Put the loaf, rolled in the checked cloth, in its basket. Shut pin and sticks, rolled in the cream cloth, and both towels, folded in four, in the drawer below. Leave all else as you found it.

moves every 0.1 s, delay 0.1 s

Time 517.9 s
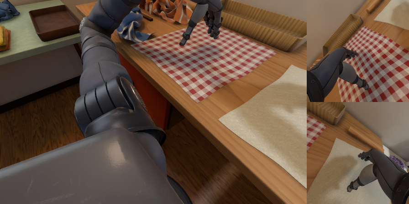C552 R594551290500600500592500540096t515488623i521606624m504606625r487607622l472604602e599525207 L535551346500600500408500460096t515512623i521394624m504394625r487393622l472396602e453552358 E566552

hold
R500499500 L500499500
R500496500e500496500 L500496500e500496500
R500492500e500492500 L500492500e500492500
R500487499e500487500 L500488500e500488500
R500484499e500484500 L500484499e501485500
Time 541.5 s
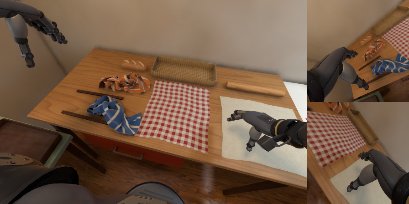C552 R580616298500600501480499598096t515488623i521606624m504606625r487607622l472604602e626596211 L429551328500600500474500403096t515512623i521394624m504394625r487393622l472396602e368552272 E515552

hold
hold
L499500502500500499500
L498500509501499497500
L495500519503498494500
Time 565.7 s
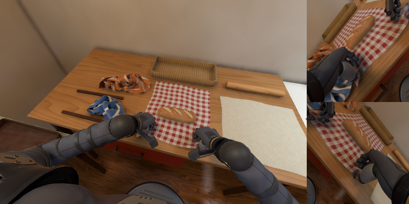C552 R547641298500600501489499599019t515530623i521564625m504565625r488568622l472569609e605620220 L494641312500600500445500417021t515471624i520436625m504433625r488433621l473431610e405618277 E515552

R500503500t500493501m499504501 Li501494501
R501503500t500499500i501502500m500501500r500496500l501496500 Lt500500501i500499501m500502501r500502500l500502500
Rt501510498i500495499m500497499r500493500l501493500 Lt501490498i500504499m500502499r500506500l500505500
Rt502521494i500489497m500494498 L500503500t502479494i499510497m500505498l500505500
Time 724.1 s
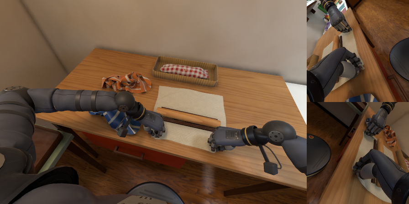C552 R564640292499600500405499533000t515538626i521552626m504549626r488547622l472549609e627594219 L501641309501600500401501516000t517457622i522443625m504443625r487446622l472444609e399581308 E515552

R500498501 L500499500l501501500
R501495501500501500500 L500494501499501500500
R501490501t503532486 L500490501i499515494
R501487501 L500487501
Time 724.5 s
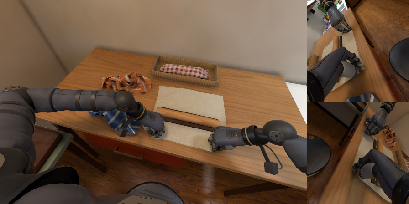C553 R564639292499600500406499533000t515542625i525549626m501550626r488547622l472549609e628594219 L501639308501600500401501517000t517456622i521442625m504443624r487447622l473445609e399580307 E515552

R501487501 L499486501
R502487503i494484493 L500486503
R502486504 L500486505
R503487505 L500487505
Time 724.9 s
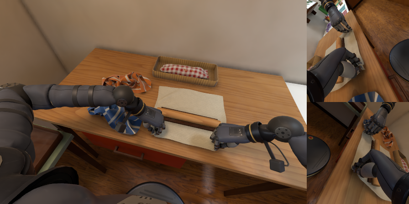C552 R565634293499600500406499533000t515543625i525550626m501550627r488547622l472549609e628592220 L501634309501600499401501517000t517456622i522442625m504443624r487447622l473445609e398578308 E515552

R504488506 L500488506
R504491506 L501490506
R503493504 L501493505
R502496502
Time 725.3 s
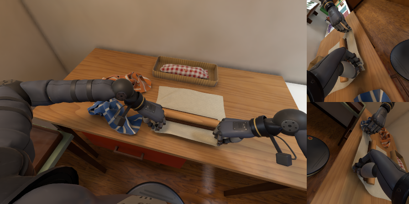C552 R566629295499600500406499534000t515543625i524550626m501550627r488547622l472549609e629591222 L501629312501600499401501517000t517456622i522442625m504443624r487447622l473445609e398576309 E515552

L500499501
R500500500
hold
hold
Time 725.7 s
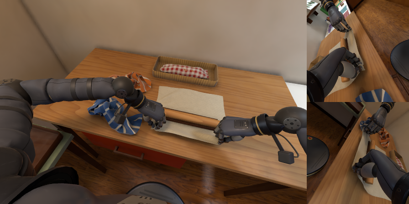C552 R567628296499600500406499533000t515543625i524550626m501550627r488547622l472549609e629591223 L501628312501600499401501517000t517456622i522442625m504443624r487447622l473445609e399576309 E515552

hold
hold
R500499502499501500500 L500498502499499501500
R501497504 L500497504
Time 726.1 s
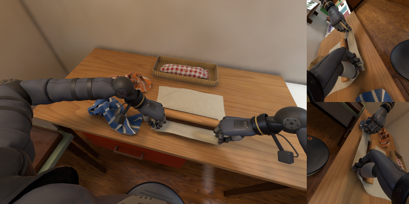C552 R567628296499600500406499534000t515543625i524550626m501550627r488547622l472549609e629591223 L501628312501600499401501517000t517456622i522442625m504443624r487447622l473445609e399576309 E515552

R503495507498502501500 L501495507498498501500
R503493509497503501500 L502494509497497501500
R503493510496503500500 L502493511496496502500
R504494511495503500500 L502493512496496502500
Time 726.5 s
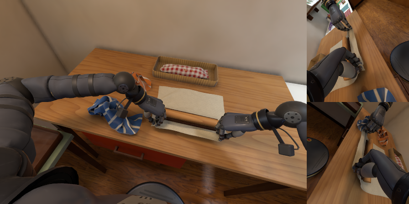C552 R568626299498600496407500537000t515543625i524550626m501550627r488547622l472549609e628592226 L501626316499600495401500513000t517456622i522442625m504443624r487447622l473445609e400575310 E515552

R504494512495504501500 L503494513496496502500
R504494513496503501500 L503495513496496502500
R504495513496502500500 L503496513496498501500
R503496513495501500500 L503496513496499501500
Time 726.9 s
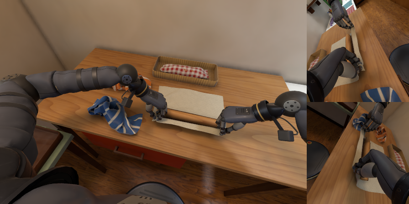C552 R569623304497599490409501541000t515543625i524550626m501550627r488547622l472549609e627592232 L502623321497599489400498508000t517456622i522442625m504443624r487447622l473445609e403574313 E515552

R503497513495500501500 L503496514496500501500
R503497514495500501500 L503496514496500501500
R504497514496500501500 L504497514495500501500
R504498514496500501500 L504498514495500502500e513497508
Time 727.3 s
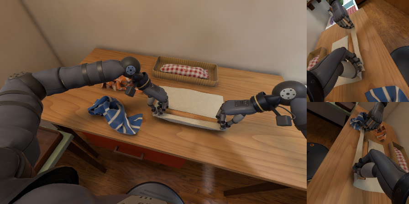C552 R571622309496598482409503541000t515543625i524550626m501550627r488547622l472549609e625593239 L504622326496598483400497508000t517456622i522442625m504443624r487447622l473445609e406574315 E515552

R504500514495500501500 L503500514495500502500e512498507
R503501514495500501500 L503501514495500501500e511500506
R503502513495500502500 L503503514495500501500
R504503513495500501500 L504504514496500501500
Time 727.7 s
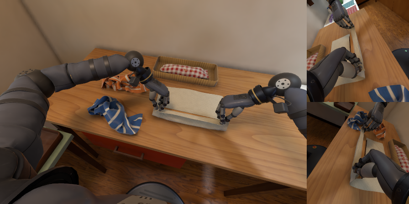C552 R572622315494597475409504541000t515543625i524550626m501550627r488547622l472549609e622593246 L505621332494597475400496508000t517456622i522442625m504443624r487447622l473445609e411573318 E515552

R504505513495500501500 L504505513496500501500
R503506514495500501500t503531486 L503505512495500502500
R503506513495500501500 L502506512495500502500
R503506512496500501500 L503507512495500501500
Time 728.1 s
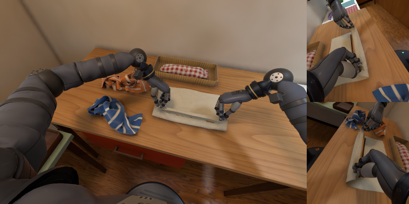C552 R574624321492594468409506540000t515543625i524550626m501550627r488547622l472549609e618593253 L507623337491594468401494509000t517456622i522442625m504443624r487447622l473445609e417575320 E515552

R503508511496500501500 L503508512495500501500
R503509511496500501500 L503508511496500501500
R502509510495500501500 L503509510496500501500
R502508509496500501500 L502509509496500501500
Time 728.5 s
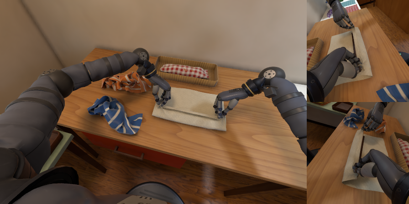C552 R575627325490592462409507540000t515543625i524550626m501550627r488547622l472549609e614593259 L508627342490592462401493509000t517456622i522442625m504443624r487447622l473445609e423577322 E515552

R502507507497500500500 L501507507497500501500
R501505504498500500500 L501505504498500501500
hold
hold
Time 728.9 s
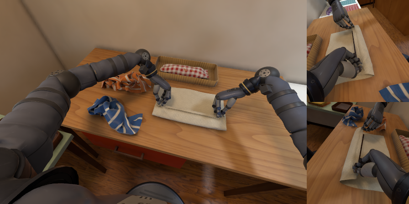C553 R575630327489590458408508540000t515543625i524550626m501550627r488547622l472549609e611593263 L508629345489590458401492509000t517456622i522442625m504443624r487447622l473445609e428578322 E515552

R500500500 L500500500
hold
hold
hold
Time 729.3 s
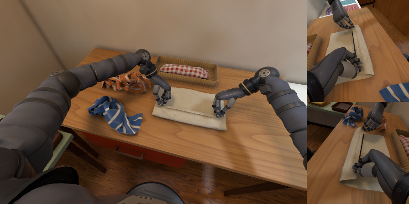C552 R575630328489590458408508540000t515543625i524550626m501550627r488547622l472549609e611593264 L509630345489590458401492509000t517456622i522442625m504443624r487447622l473445609e428578323 E515552

hold
hold
hold
hold
hold
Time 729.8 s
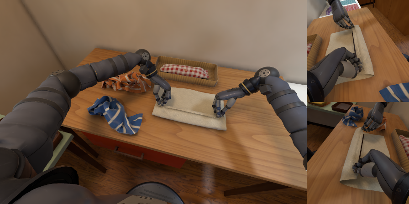C552 R575630328489590458408508540000t515543625i524550626m501550627r488547622l472549609e611593264 L509630345489590458401492509000t517456622i522442625m504443624r487447622l473445609e428578323 E515552

hold
hold
hold
hold
hold
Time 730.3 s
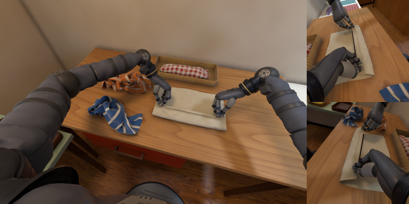C552 R575630328489590458408508540000t515543625i524550626m501550627r488547622l472549609e611593264 L509630345489590458401492509000t517456622i522442625m504443624r487447622l473445609e428578323 E515552

hold
hold
hold
hold
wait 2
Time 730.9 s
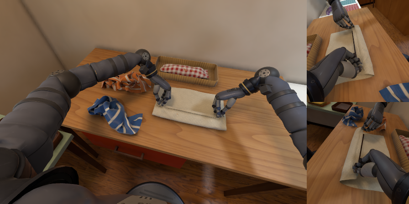C552 R575630328489590458408508540000t515543625i524550626m501550627r488547622l472549609e611593264 L509630345489590458401492509000t517456622i522442625m504443624r487447622l473445609e428578323 E515552

hold
hold
hold
hold
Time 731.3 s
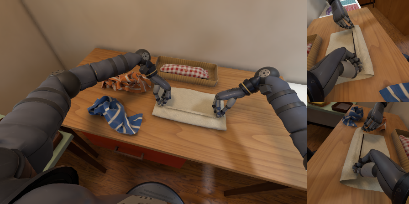C552 R575630328489590458408508540000t515543625i524550626m501550627r488547622l472549609e611593264 L509630345489590458401492509000t517456622i522442625m504443624r487447622l473445609e428578323 E515552

hold
hold
hold
hold
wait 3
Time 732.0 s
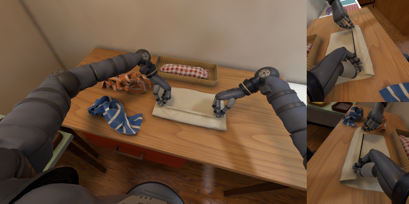C552 R575630328489590458408508540000t515543625i524550626m501550627r488547622l472549609e611593264 L509630345489590458401492509000t517456622i522442625m504443624r487447622l473445609e428578323 E515552

hold
R501502501499500500500 L500502501499500500500
R501503503498500501500 L501504503
R501505505498500501500 L501506504498500501500
R502507505498500500500 L501507505498500501500
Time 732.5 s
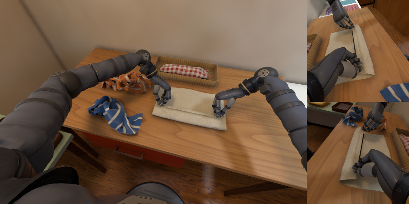C552 R576630328488589456408507539000t515543625i524550626m501550627r488547622l472549609e611593265 L509630345489590457401492509000t517456622i522442625m504443624r487447622l473445609e429579323 E515552

R502507504498500500500 L501507505498500500500
R501505503m504488494 L501505503499500500500
hold
hold
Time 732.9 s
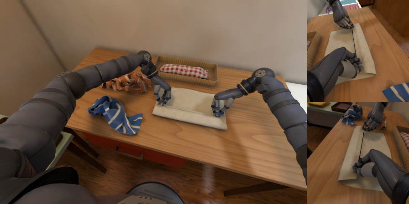C552 R576633330488588454408508539000t516543625i524551626m505552628r488547622l472549609e609593267 L509633347489588455401492509000t517456622i522442625m504443624r487447622l473445609e432580323 E515552

Ri495483492
L500501500
Rt501530485
Ri495482492
